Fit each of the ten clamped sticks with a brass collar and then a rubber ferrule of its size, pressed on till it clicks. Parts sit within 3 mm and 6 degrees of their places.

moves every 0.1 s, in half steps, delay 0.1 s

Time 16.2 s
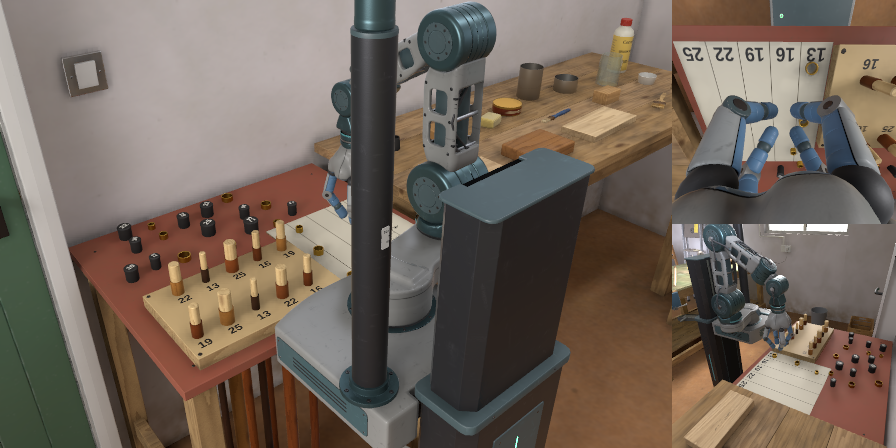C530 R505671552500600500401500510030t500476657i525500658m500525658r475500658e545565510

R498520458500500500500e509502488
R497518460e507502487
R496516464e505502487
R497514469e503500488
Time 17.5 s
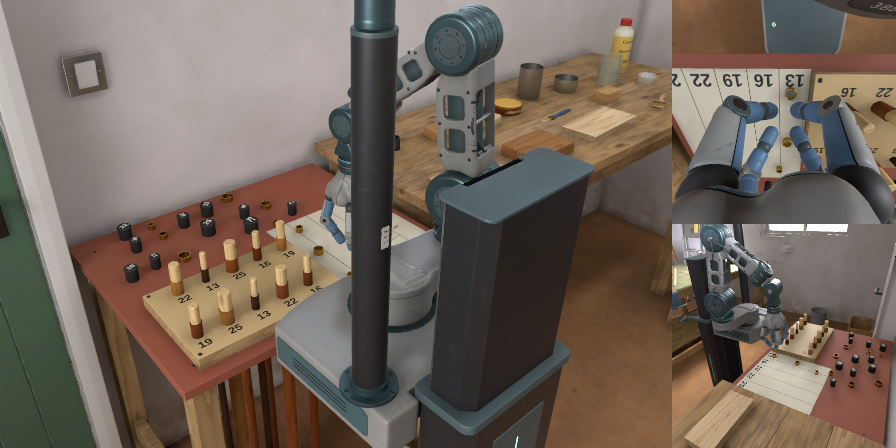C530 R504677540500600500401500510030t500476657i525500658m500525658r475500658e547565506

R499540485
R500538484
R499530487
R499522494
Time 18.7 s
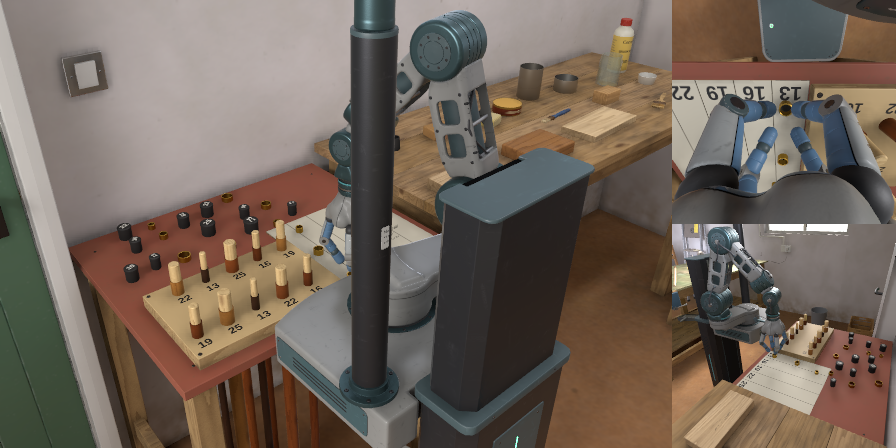C530 R504687536500600500401500510035t500473657i527500658m500527658r473500658e541567507

R500548500
R500548498
R502532499
R502514500
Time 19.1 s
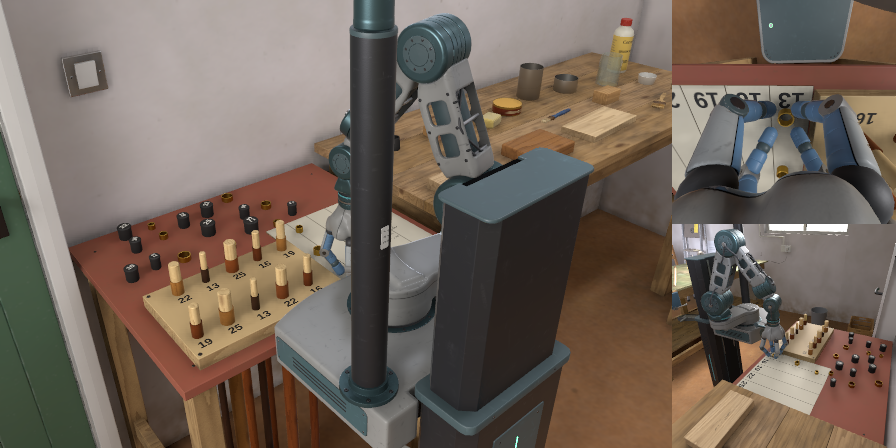C530 R504695536500600500401500510035t500473657i527500658m500527658r473500658e536570511

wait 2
R500500500
hold
R500502500t500504500i495500500m500495500r505500500
R500504500
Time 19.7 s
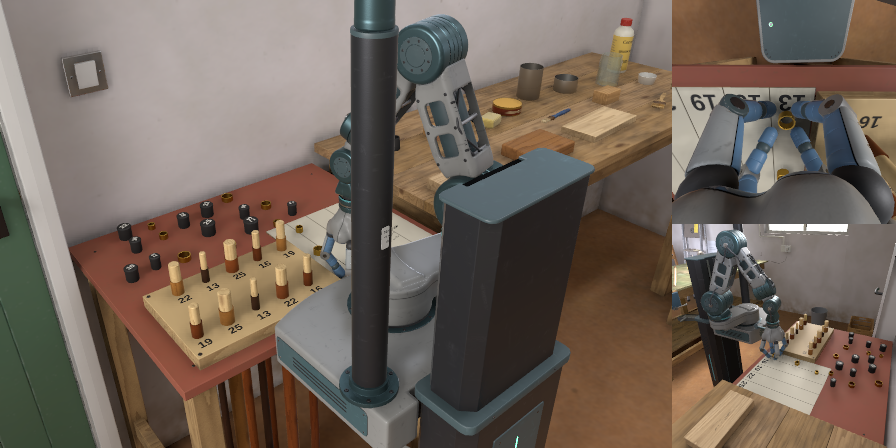C530 R504696536500600500401500510035t500473657i527500658m500527658r473500658e535570512

R498504500t500504500i495500500m500495500r505500500
Rt500505500i495500500m500494500r506500500
R500502500i495500500r505500500
Rt500505500i495500500m500494500r505500500
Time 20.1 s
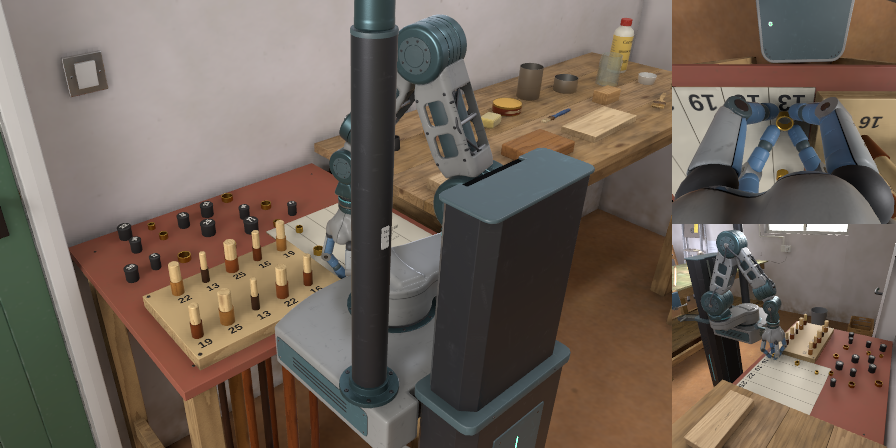C530 R504697536500600500401500510023t500479657i521500658m500521658r480500658e535570513

R502492499t500501500i498500499m500497499r503500499
R500470498t500508496i486500493m500486493r514500493
R493440494t500516491i474500484m500474484r526500484
R482414488t500521487i467500478m500468478r533500478
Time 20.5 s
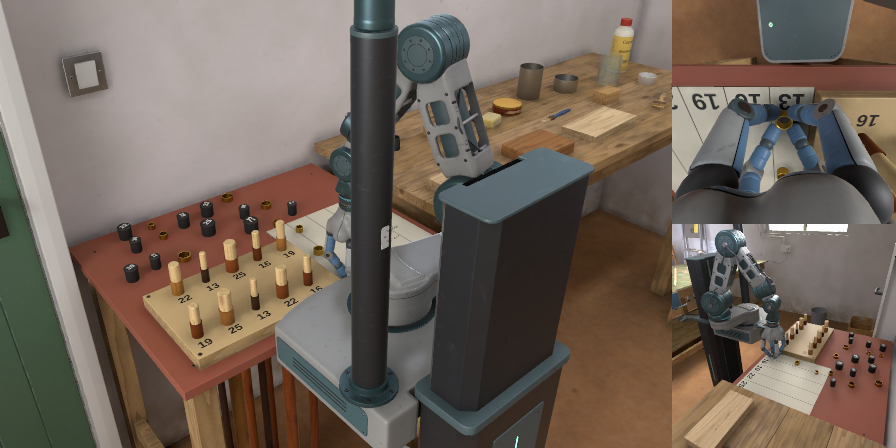C530 R504692535500600500401500510019t500481657i519500658m500519658r481500658e539568509

R465408475t500519488i468500479r531500479
R447414463t500519489i469500480m500469479
R433428453
R422442447
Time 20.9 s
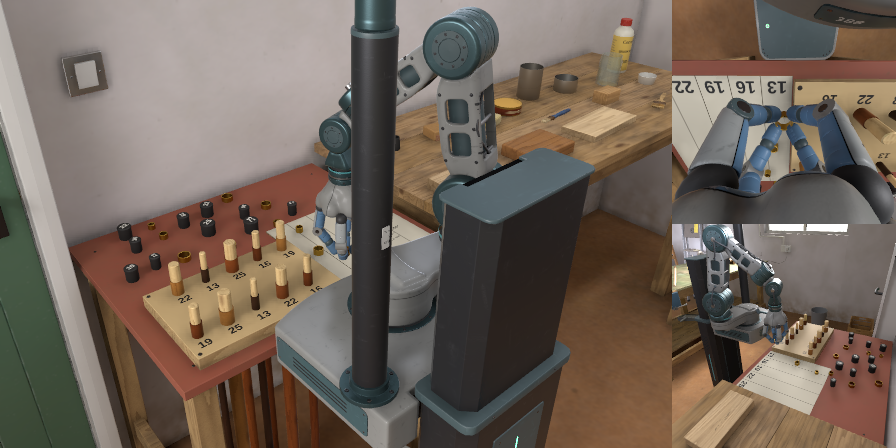C530 R498676531500600500401500510017t500482656i518500657m500518657r482500657e546565504

R415456441e474498531
R410468436e456498547
R408480437e439498549
R408488435e424500535
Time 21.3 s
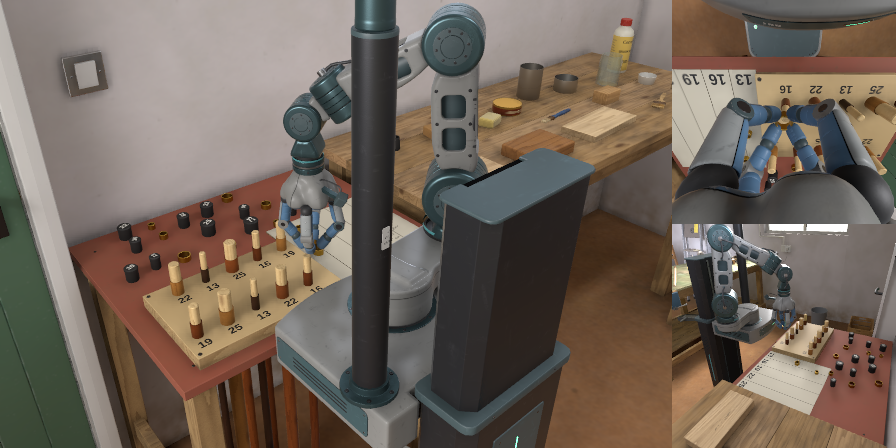C530 R481666519500600500401500510017t500482656i518500657m500518657r482500657e542565509

R409494433
R409498433
R409504433500500502500
R408508435
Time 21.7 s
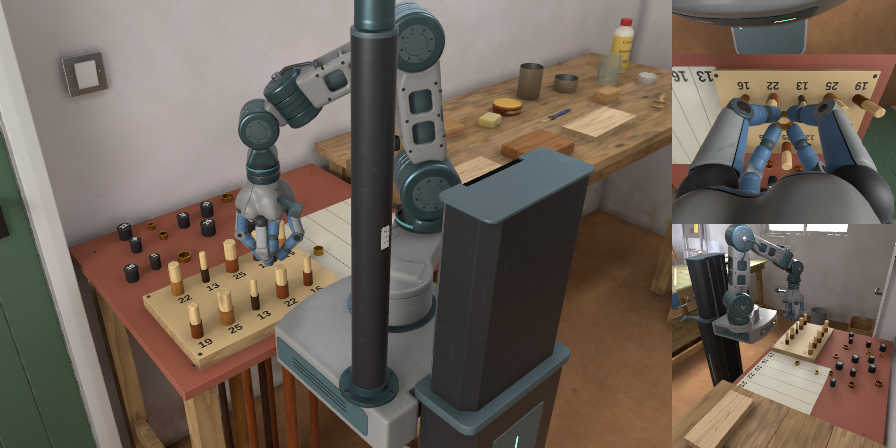C530 R462665506501600500401501511017t500482656i518500657m500518657r482500657e524566513

R410512436
R410516436
R419520442
R431520451
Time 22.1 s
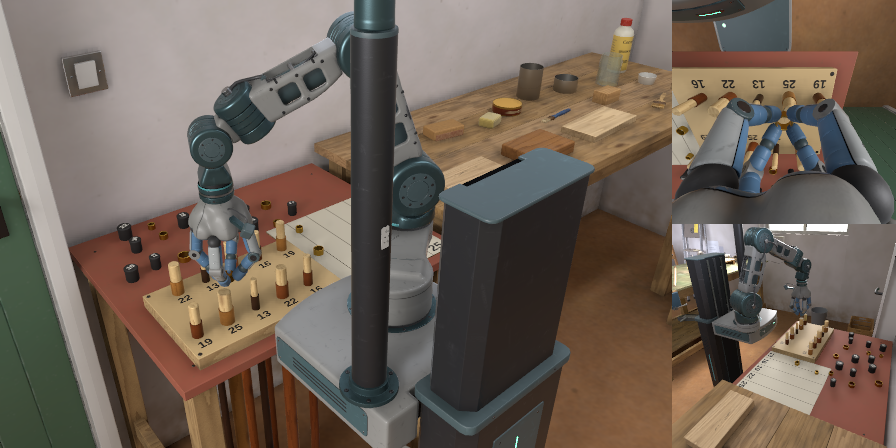C530 R443667492501600500401501511017t500482656i518500657m500518657r482500657e504569510

R451516466
R470512479
R484510488t500518490
R493506496
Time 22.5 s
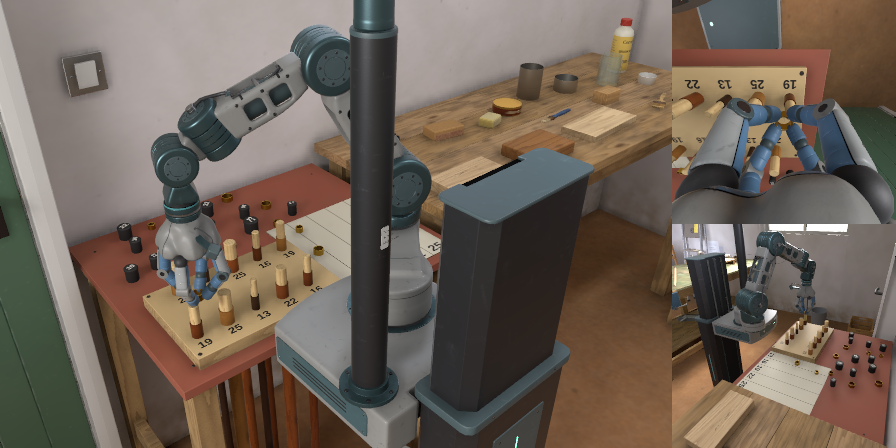C530 R432671484501600500401501511017t500482656i518500657m500518657r482500657e492573507

R496502499
R500500500
hold
hold
hold
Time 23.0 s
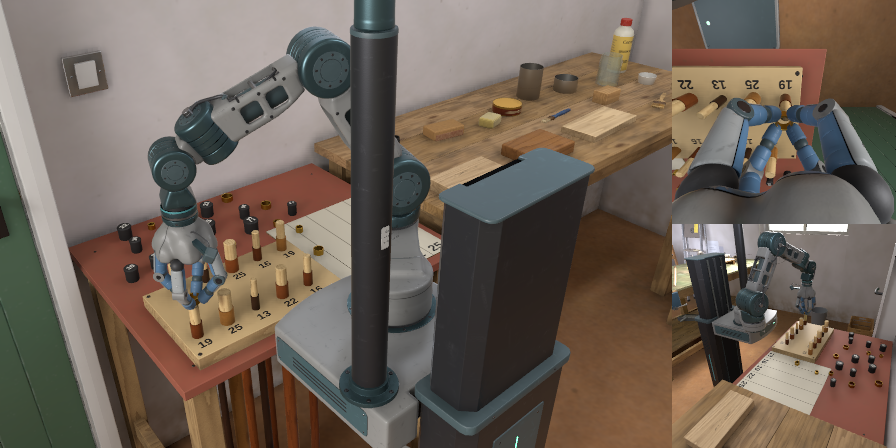C530 R431672483500600500401500511017t500482656i518500657m500518657r482500657e491573506

R498504500500500502500
R496508499499500504500
R498512500
R500516500e497510495
R500528500e496514493
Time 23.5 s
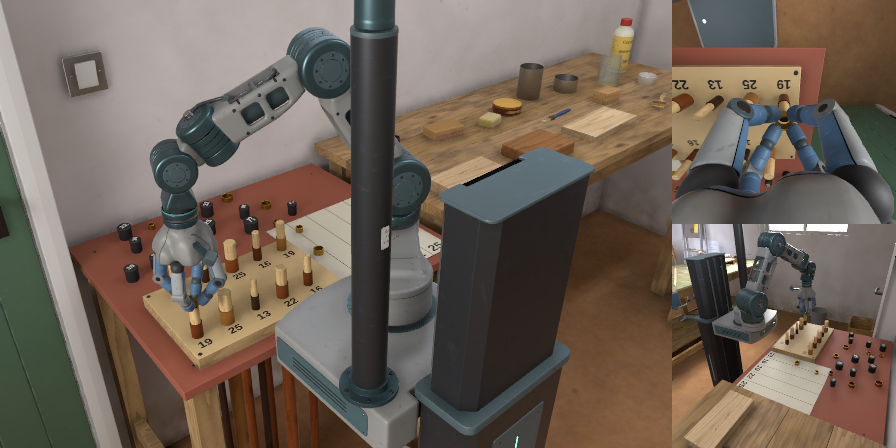C530 R431673483498600500401498511017t500482656i518500657m500518657r482500657e491574506

R500538500
R500538500
R500534500
R500522500
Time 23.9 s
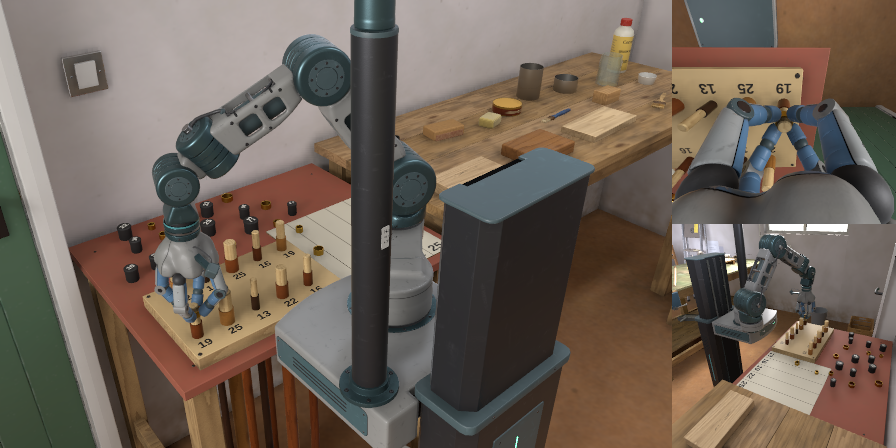C530 R430681483498600500401498511017t500482656i518500657m500518657r482500657e488577504

R500514500
hold
hold
Rt500513494i475500486m500476486r524500486
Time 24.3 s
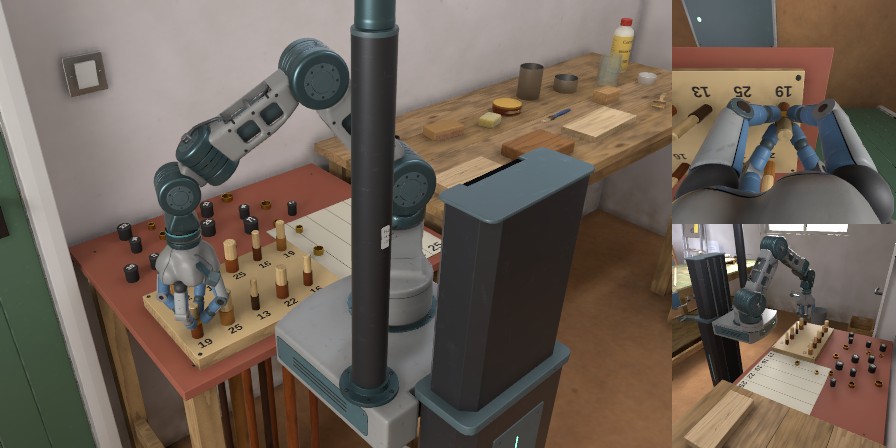C530 R430683483498600500401498511017t500481656i519500657m500518657r482500657e488577504

R502502500t500505498i491500496m500491496r509500496
R502500500t500499500i501500500m500501500r499500500
R500496500t500497500i503500500m500503500r497500500
R500476500t500495500i505500500m500504500r495500500
R500450502t500491500i509500499m500509499r491500499
R498422510t500493501r492500500
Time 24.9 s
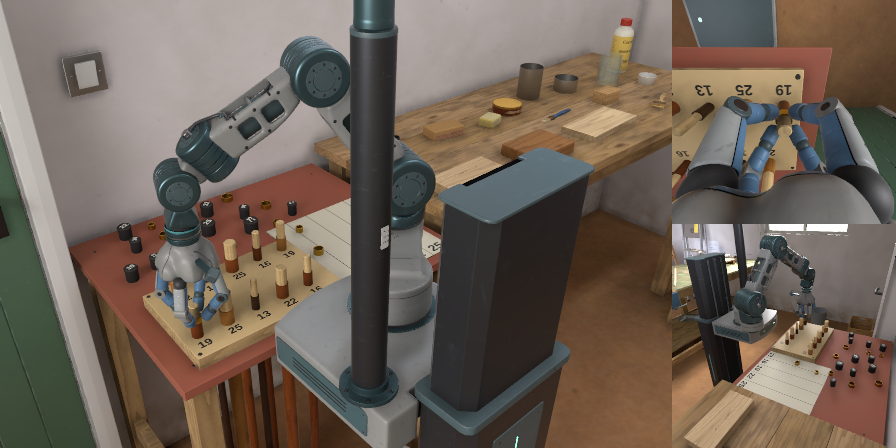C530 R430678483498600500401498511029t500475656i524500657m500523657r476500657e490575505

R491408520t500496501i504500500r495500500
R479416544m500502500
R471436571
R462460590
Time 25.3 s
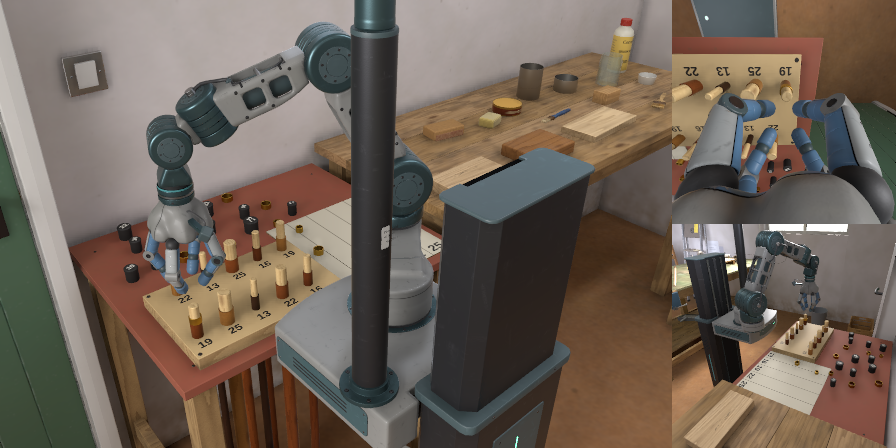C530 R428663490498600500401498510038t500471657i529500657m500529657r472500657e494572508

R459478597
R458494599
R458502599
R458508599502500499500e463524528
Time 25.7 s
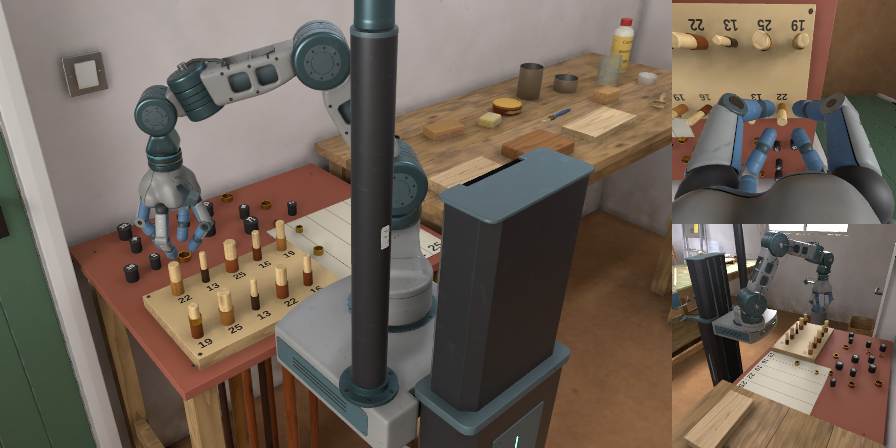C530 R418659512499600499401499510038t500471657i528500657m500529657r472500657e489573516

R458514599e462530532
R460520599
R460522598
R459526595
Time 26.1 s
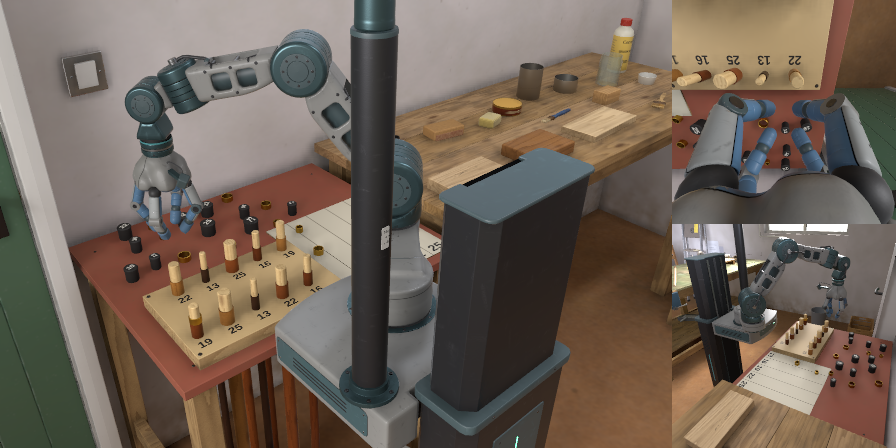C530 R411662530500600500401500510038t500471657i528500657m500529657r472500657e482578522

R459530595
R461534596
R461536594
R460538591
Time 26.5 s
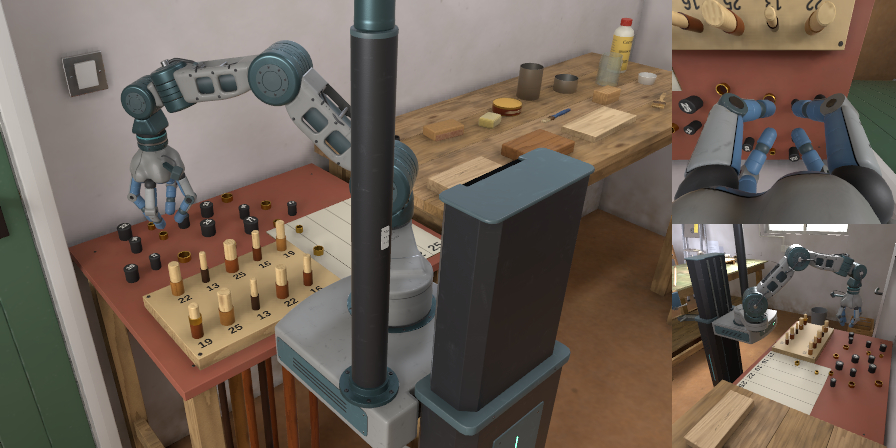C530 R403668550500600500401500510038t500471657i528500657m500529657r472500657e472585530

R460542591
R460548589e446564545
R463552586502500500500
R468552573
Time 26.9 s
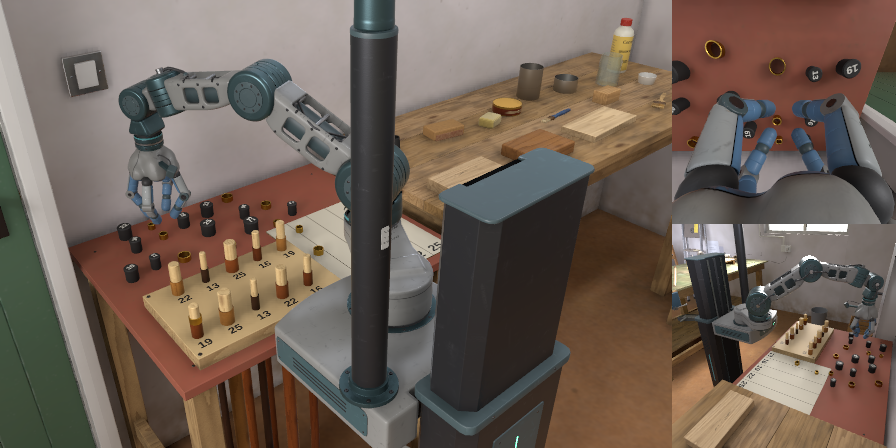C530 R394678571500600499401500510038t500471657i528500657m500529657r472500657e459600542

R474550556
R482540533502500500500
R490530518
R494518507
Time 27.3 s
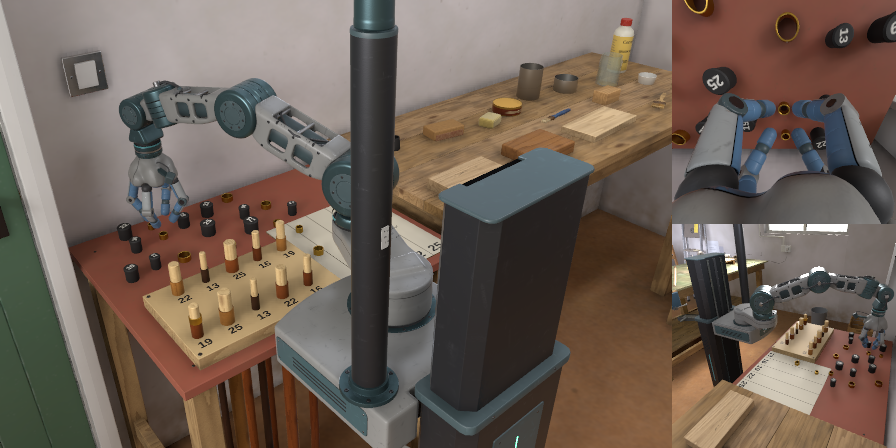C530 R391687580501600500401501510038t500471657i528500657m500529657r472500657e452608546

hold
R500502500
hold
hold
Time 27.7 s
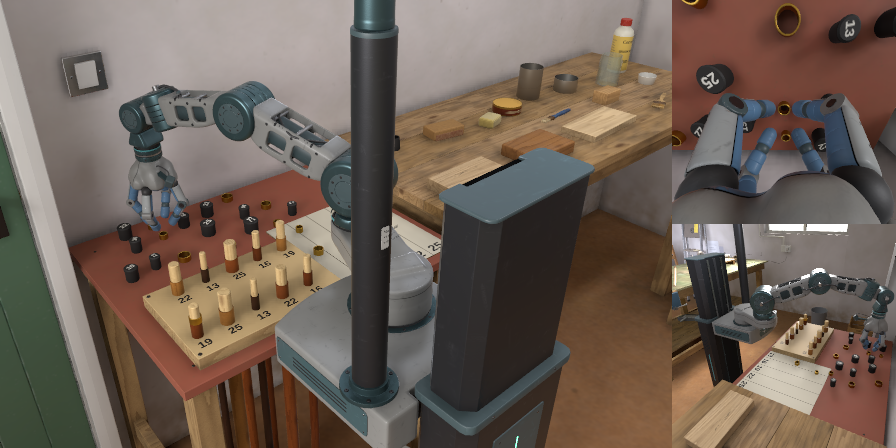C530 R390688580500600500401500510038t500471657i528500657m500529657r472500657e452609546

hold
R500524498t500505500i495500500m500496500r504500500
R503546497
R502550499t500505500i495500500m500496500r504500500
R500538500t500505500i495500500m500496500r505500500
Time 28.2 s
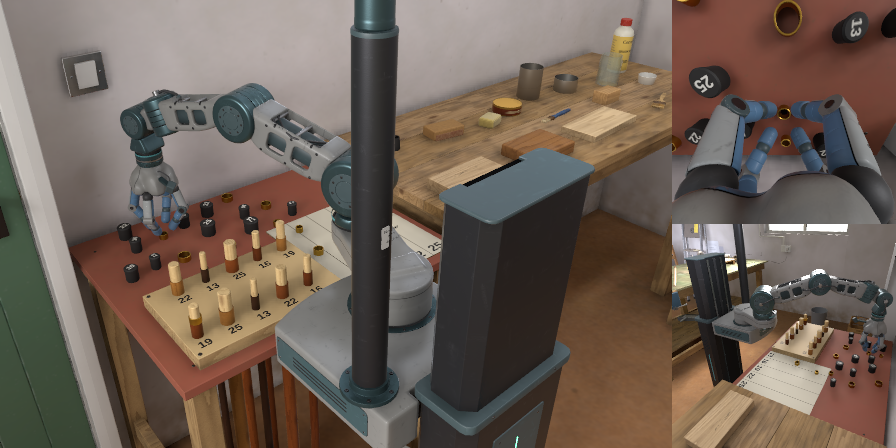C530 R391693580500600500401500510032t500475657i525500657m500526657r474500657e452610546

R500520500t500505500i495500500m500496500
Rt500505500i495500500m500496500r505500500
Rt500505500i495500500m500496500r505500500
R500498498t500505500i495500500m500496500r505500500
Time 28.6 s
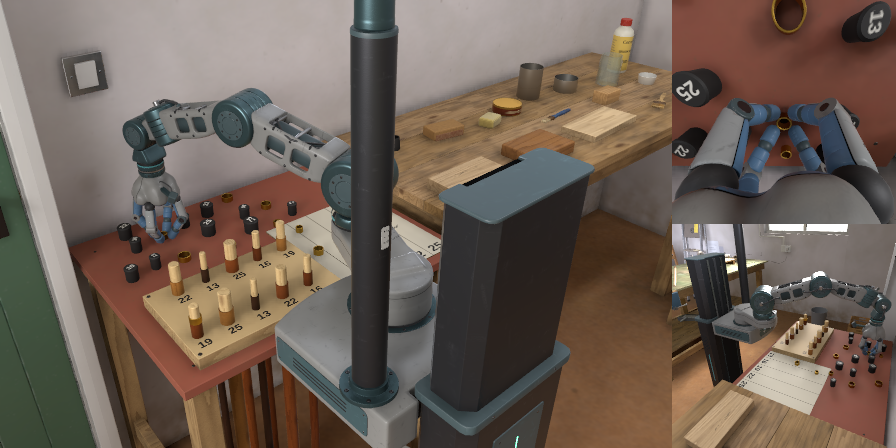C530 R391697580500600500401500510022t500481657i520500657m500522657r479500657e451612546

R508484494t500503500i499500500m500496500r501500500
R521466489t500504497i493500496m500494497r507500496
R552452473t500512493i481500489m500481490r520500489e554448490
R578448459t500519488i471500481m500471481r530500481
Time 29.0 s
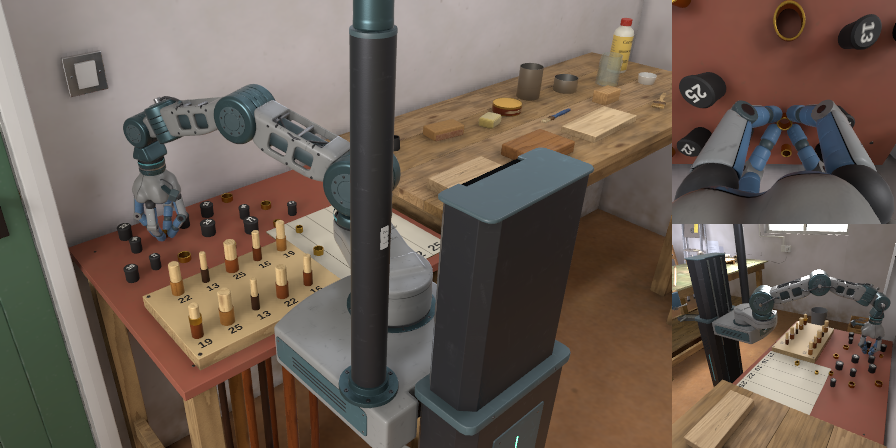C530 R392694578500600500401500510018t500483658i518500658m500520658r481500658e454609546

R594450450t500520488i470500480m500470480r531500480
R597452447t500519489m500470480
R597456447
R597458447
